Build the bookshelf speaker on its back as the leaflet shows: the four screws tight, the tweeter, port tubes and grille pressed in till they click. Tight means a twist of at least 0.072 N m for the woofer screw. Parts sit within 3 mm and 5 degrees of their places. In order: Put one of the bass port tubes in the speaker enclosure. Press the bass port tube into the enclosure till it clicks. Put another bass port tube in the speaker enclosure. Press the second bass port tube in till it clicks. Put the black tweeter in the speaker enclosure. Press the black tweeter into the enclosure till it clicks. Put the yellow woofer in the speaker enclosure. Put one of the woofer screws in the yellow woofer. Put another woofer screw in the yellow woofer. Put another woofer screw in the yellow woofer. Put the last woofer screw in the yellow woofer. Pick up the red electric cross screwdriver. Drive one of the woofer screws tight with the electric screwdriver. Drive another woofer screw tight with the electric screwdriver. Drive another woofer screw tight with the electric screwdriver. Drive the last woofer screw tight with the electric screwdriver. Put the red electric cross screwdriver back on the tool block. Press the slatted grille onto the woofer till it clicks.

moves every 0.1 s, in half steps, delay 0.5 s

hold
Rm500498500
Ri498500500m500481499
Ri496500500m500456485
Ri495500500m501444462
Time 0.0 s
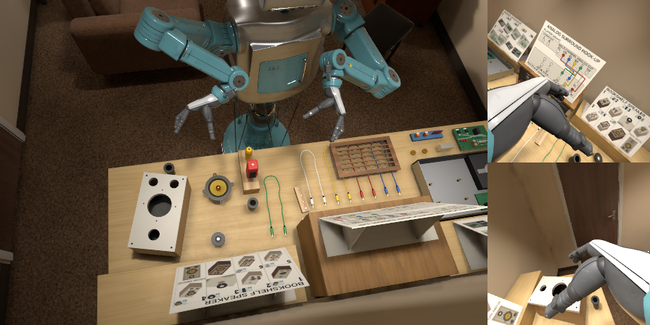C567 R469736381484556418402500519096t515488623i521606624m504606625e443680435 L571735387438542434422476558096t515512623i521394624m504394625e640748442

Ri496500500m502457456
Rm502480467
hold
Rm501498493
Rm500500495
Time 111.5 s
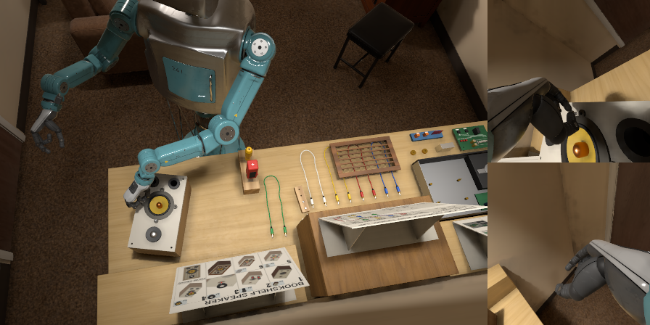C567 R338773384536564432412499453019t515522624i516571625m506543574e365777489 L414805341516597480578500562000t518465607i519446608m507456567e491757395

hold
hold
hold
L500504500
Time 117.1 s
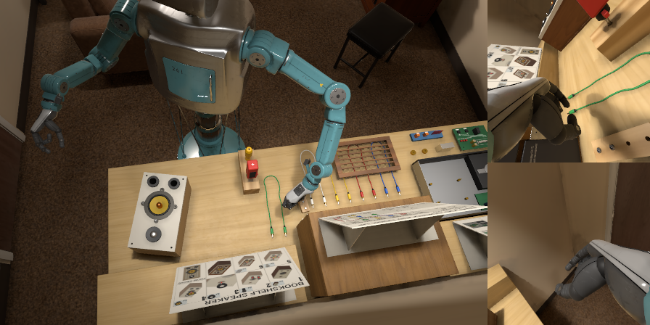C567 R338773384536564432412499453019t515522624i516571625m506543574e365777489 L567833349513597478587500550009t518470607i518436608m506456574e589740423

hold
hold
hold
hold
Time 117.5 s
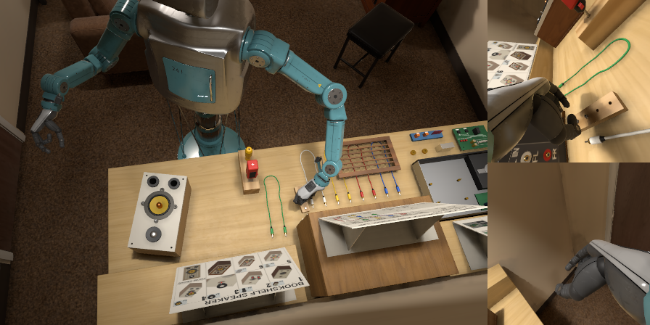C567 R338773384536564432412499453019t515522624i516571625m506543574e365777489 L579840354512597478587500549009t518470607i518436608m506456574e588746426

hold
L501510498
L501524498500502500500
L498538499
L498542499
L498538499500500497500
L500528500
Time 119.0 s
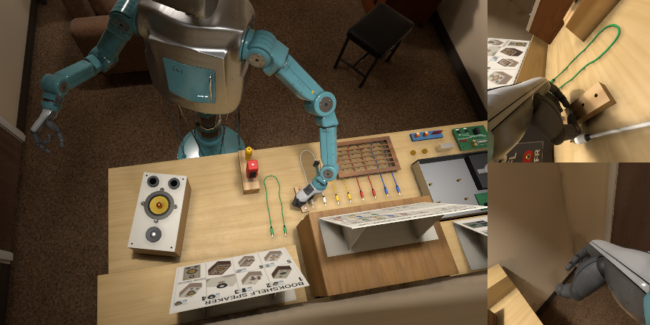C567 R338773384536564432412499453019t515522624i516571625m506543574e365777489 L579851354513597477588500548009t518470607i518437607m506456574e581756424

Lt500498500i501505501
Lt500503500
Li501505500
Li500505500
Li500505500
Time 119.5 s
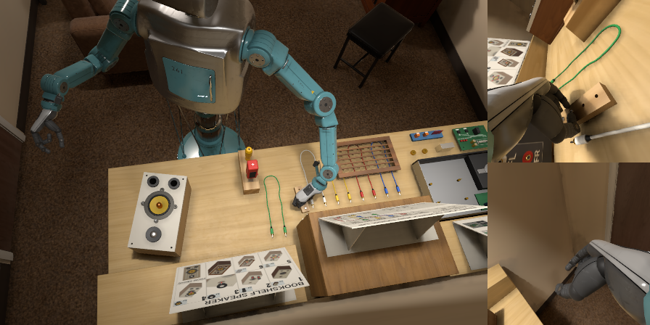C567 R338773384536564432412499453019t515522624i516571625m506543574e365777489 L579851354513597477588500548004t518466607i518439607m506456574e581757424

Lt500498500i500501500
Lt500495499i500502499m500500498
Lt500495498m500500497
Li500503499m500500497
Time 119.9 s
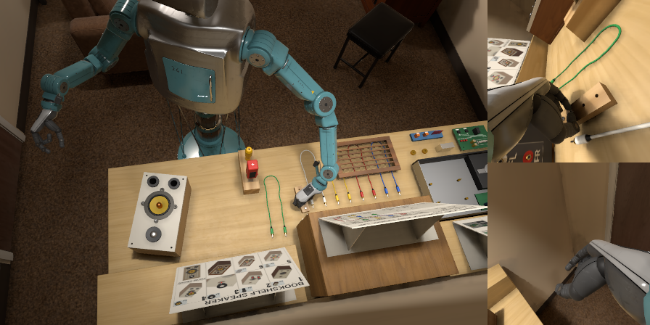C567 R338773384536564432412499453019t515522624i516571625m506543574e365777489 L579851354513597477588500548002t518467607i519444608m506456574e581756424

Lm500500497
Lm500500497
Lm500500497
hold
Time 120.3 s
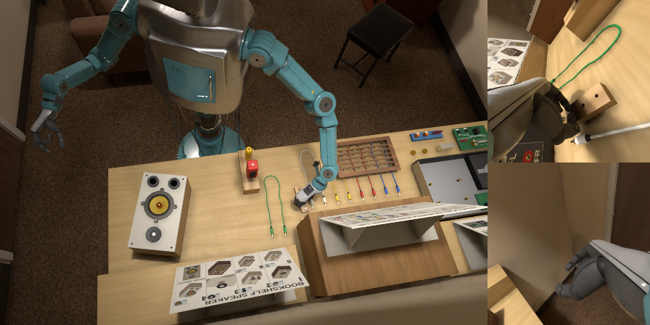C567 R338773384536564432412499453019t515522624i516571625m506543574e365777489 L579851354513597477588500548000t518467607i519447607m506456574e581757424

Lm500500497
L502500501
L502492501
L500484500i501504498m500499498
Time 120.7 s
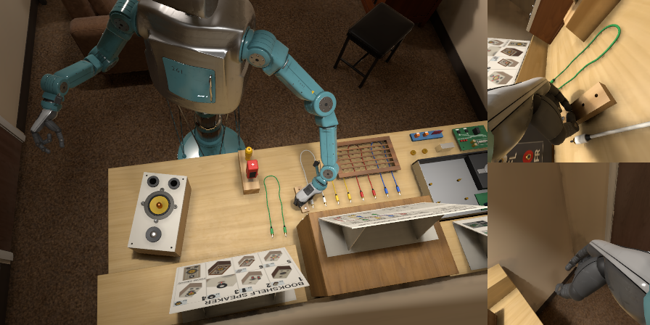C567 R338773384536564432412499453019t515522624i516571625m506543574e365777489 L579851354513597477588500548000t517465606i519447608m506456569e581756424

L498476499t500499499i500503498m500500499
L488470499m500500501
L471462496t500499500
L447452494500498500500m500500502
L427442492m500500502
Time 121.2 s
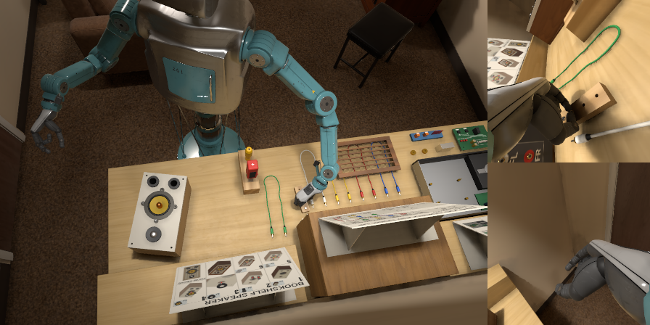C567 R338773383536564432412499453019t515522624i516571625m506543574e365777489 L579850354513597477588499548000t518465606i519447608m506456566e581756424

L414436490499498502500
L409434489500498503500
L415438491502496501500t500498499
L425444491t500497499i500503499e501450471
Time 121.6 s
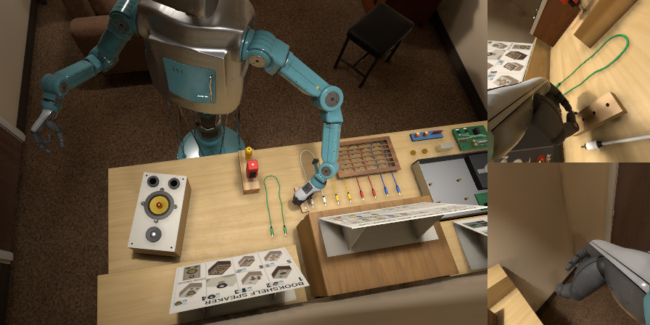C567 R338773384536564432412499453019t515522624i516571625m506543574e365777489 L574841353514596477587499549000t518466607i519447607m506456566e587747426

L430450492t501496498i501504498m500500499
L424446493500498503500m500500498
L416442494502496501500t500497499i500502499
L411440491500494500500m499500500
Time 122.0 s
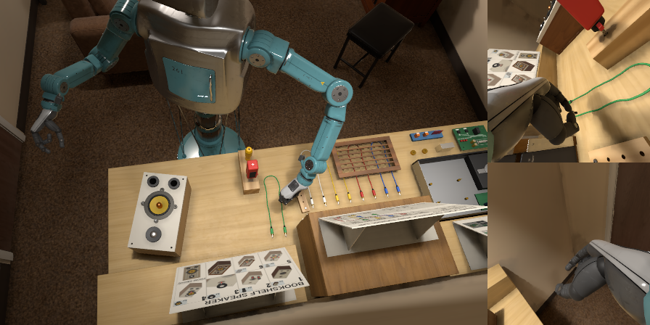C567 R338773384536564432412499453019t515522624i516571625m506543574e365777489 L558830351514596478587499550000t518466607i519447607m506456568e590736423

L406444487m500500501
L400456488499496502500
L396466487500496500500
L393478488500496500500
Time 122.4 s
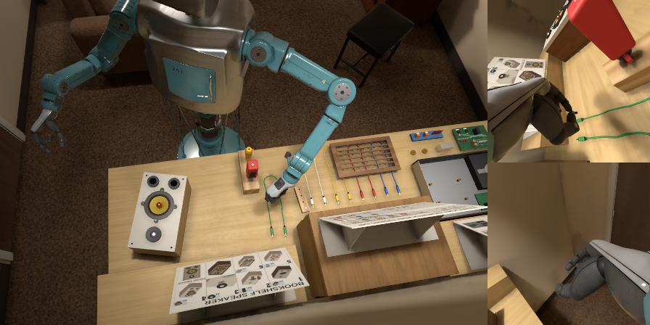C567 R338773384536564432412499453019t515522624i516571625m506543574e365777489 L540817350514597478586499551000t518466607i519447608m507456566e590729418

L390488485500496500500
L389496487500496500500
L390498488500496500500
L390500488499496502500
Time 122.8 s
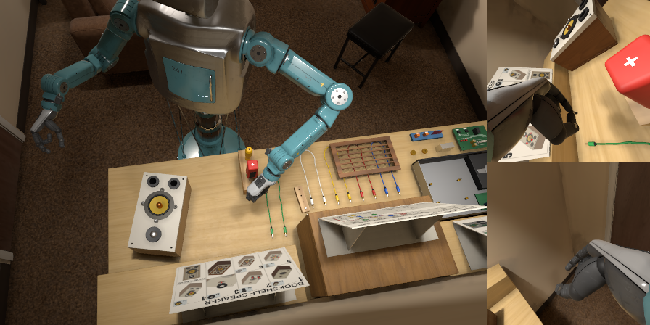C567 R338773384536564432412499453019t515522624i516571625m506543574e365777489 L523808348514597478584500554000t517466607i519447608m506456567e588733415

L390502488499496502500
L389500487500496500500
L389500487e401530459
L389500490500496500500e399522462
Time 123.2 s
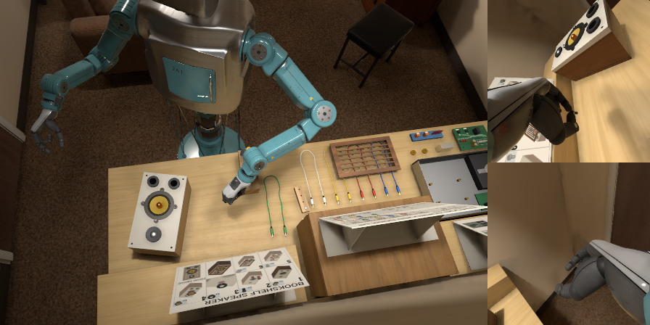C567 R338773383536564432412499453019t515522624i516571625m506543574e365777489 L497806344515597479582499557000t517466607i519447608m507456567e572749403

L390500488e398516471
L395498489497496500500t501497498i501503499m500500501e397512478
L402500489
L421500493499498502500t501496498i501504498m500500499
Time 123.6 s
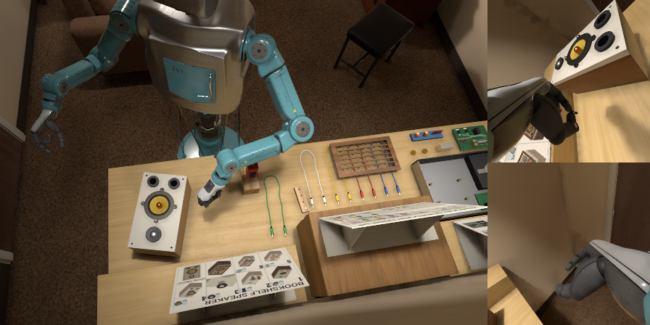C567 R338773384536564432412499453019t515522624i516571625m506543574e365777489 L477806342516597480581499559000t517466607i519447608m507456567e558756397

L445500495500498500500t500495498
L471500496t500496498m500500498
Lt500497498i500503498
Lm500500501
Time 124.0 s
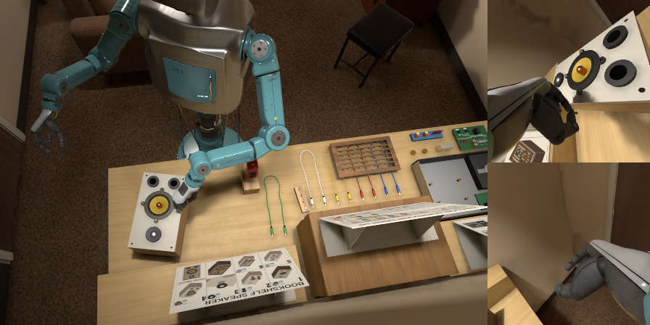C567 R338773384536564432412499453019t515522624i516571625m506543574e365777489 L452806339516597480579499561000t518466607i519447608m507456568e531760390

hold
Lm500500502
hold
hold
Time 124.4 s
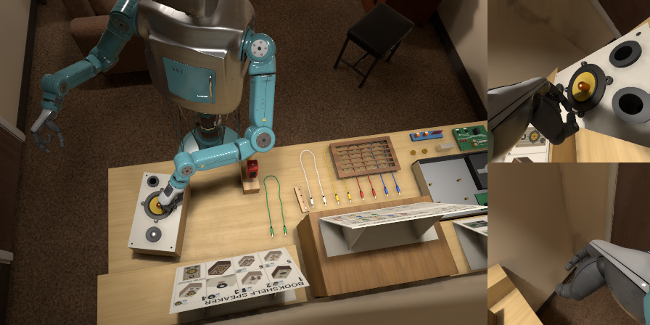C567 R338773384536564432412499453019t515522624i516571625m506543574e365777489 L445806338517597480578499562000t517466607i519447608m507456566e524760389

L500510497
L499518494
L500518497
L498512499
L500508500
hold
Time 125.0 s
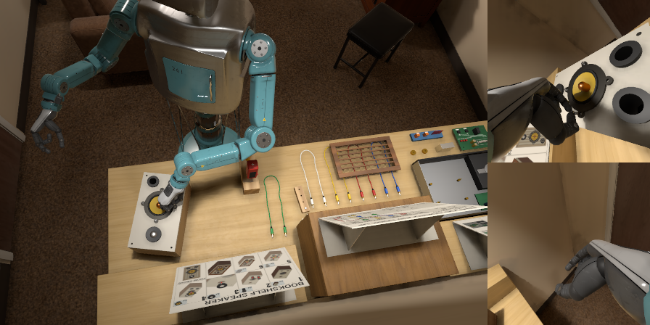C567 R338773384536564432412499453019t515522624i516571625m506543574e365777489 L445806338517597480579499562000t517466607i519447608m507456568e524760389

hold
hold
L500504500
L500508500
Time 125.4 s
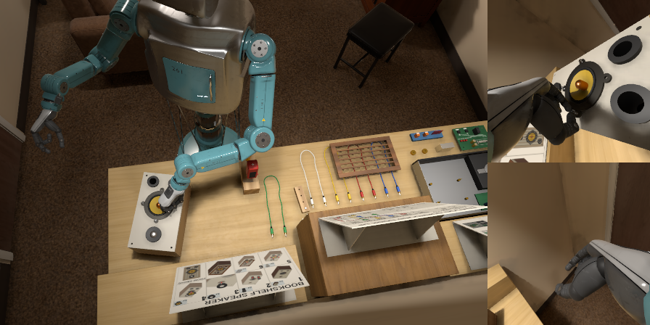C567 R338773384536564432412499453019t515522624i516571625m506543574e365777489 L444809338517597480579499562000t517466607i519447608m507456568e523761390

L499508502
hold
hold
Lt500499499i500502499
Lt501500500i500501500
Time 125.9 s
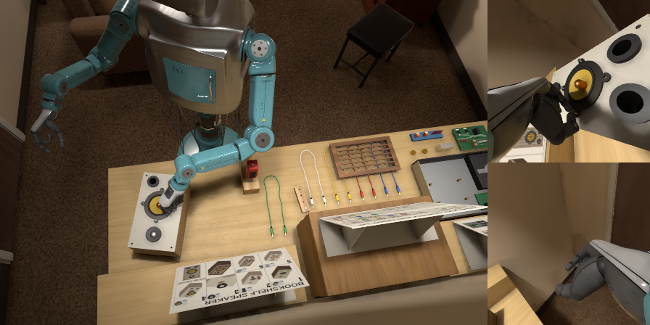C567 R338773384536564432412499453019t515522624i516571625m506543574e365777489 L445810338517597480579499562000t517466607i519447608m507456568e523761390

Lt500501500i500499500
Lt500502500i500498500
Lt500503500i500497500
Lt500504500i499497500
Lt500505500i499491500m500500502
Lt500502500m500501503
Lt500499500m500501504
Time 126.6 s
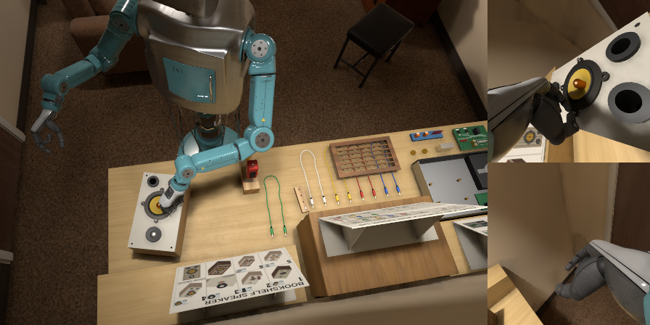C567 R338773384536564432412499453019t515522624i516571625m506543574e365777489 L444811338517597480579499562000t517466607i519447608m507456568e523762390

Lm500500504
L503488500m500499503
L503470500
L524462500t500501500i499499500m500500501
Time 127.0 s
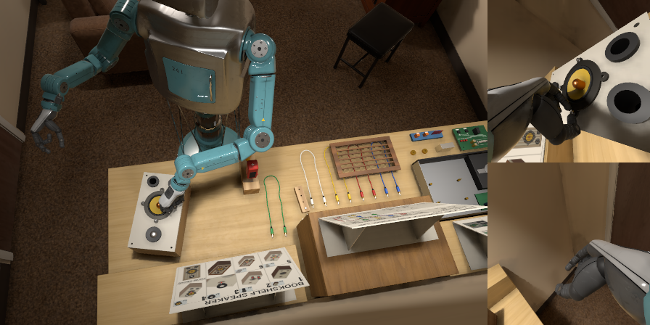C567 R338773384536564432412499453019t515522624i516571625m506543574e365777489 L444811338517597480579499562006t517470607i518443608m507456568e523762390

L560466501500498500500
L593474500i500499500
L610480500500496500500
L615482501e606478517
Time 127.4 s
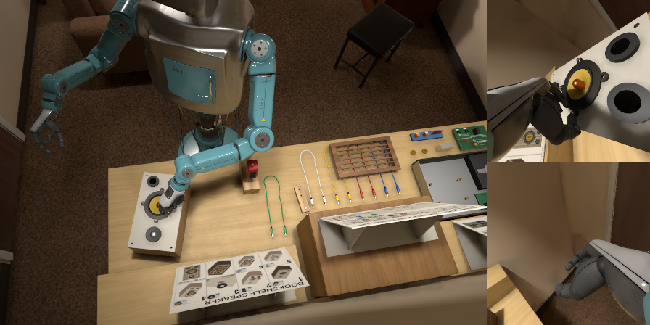C567 R338773384536564432412499453019t515522624i516571625m506543574e365777489 L445810338517597480579499562008t517470607i518437608m507457573e523762390

L616486502501496498500e605472521
L616490502e602468529
L617498505502496501500
L615504504
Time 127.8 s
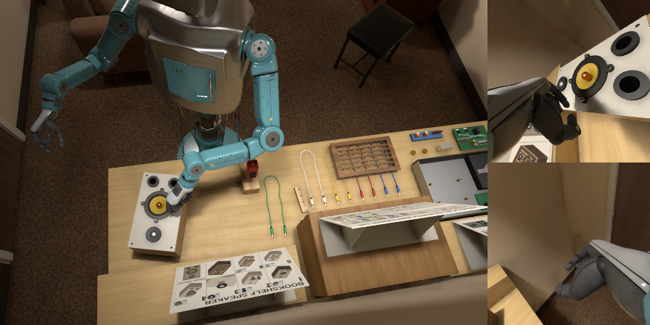C567 R338773384536564432412499453019t515522624i516571625m506543574e365777489 L455803338517596480578500563009t517470607i518436608m507457574e534760390

L615514504
L614520505501498498500
L614524505
L613526507500496500500
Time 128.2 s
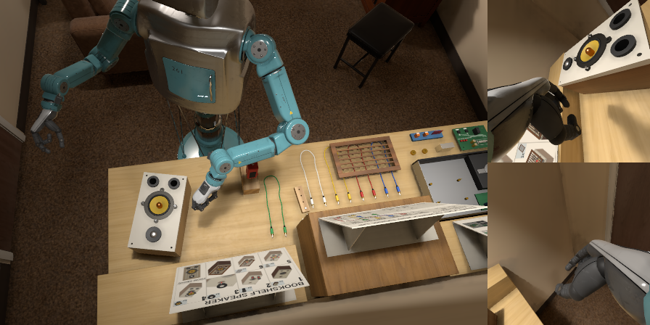C567 R338773384536564432412499453019t515522624i516571625m506543574e365777489 L483800339517596480576500564009t517470607i518436608m507457574e561753397

L614528505
L613532507
L611538506500498500500
L607544508
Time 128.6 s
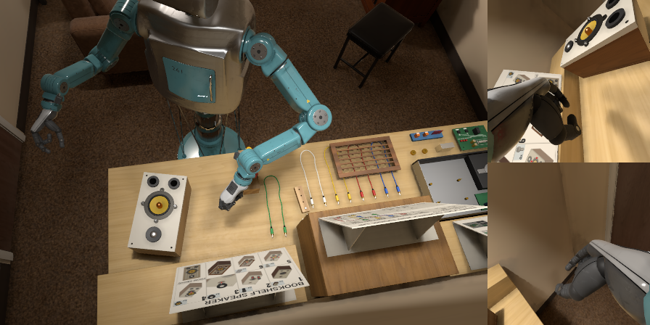C567 R338773384536564432412499453019t515522624i516571625m506543574e365777489 L504802340517597480576500566009t517470607i518436608m507457574e574747404

L603552510500496500500
L601558510
L595562511
L585558509
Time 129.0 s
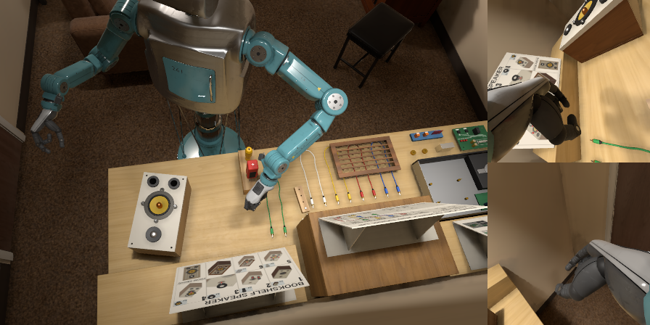C567 R338773384536564432412499453019t515522624i516571625m506543574e365777489 L530809341517597481574500567009t517470607i518436608m507457574e587735415

L571550507501498498500
L563544505
L561546507
L570550508500498500500e494560530
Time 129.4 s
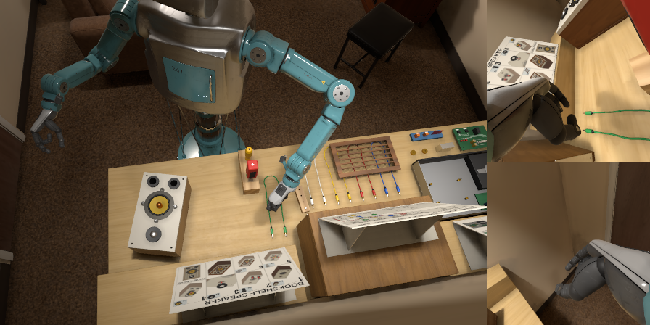C567 R338773384536564432412499453019t515522624i516571625m506543574e365777489 L549818343517597481573500568009t517470607i518436608m507457574e590731418

L576554510
L566546510
L543530506
L520516502498500499500
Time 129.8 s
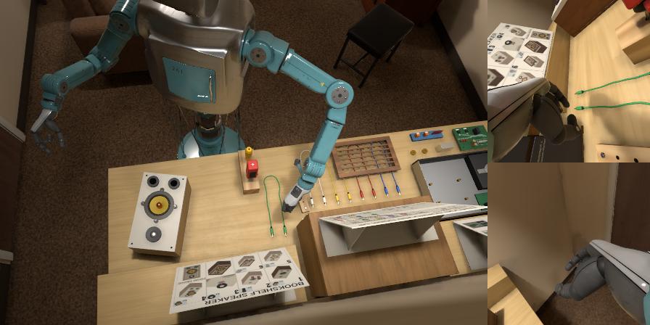C567 R338773384536564432412499453019t515522624i516571625m506543574e365777489 L564829345518597482572500569009t517470607i518436608m507457574e589733419

hold
hold
hold
hold
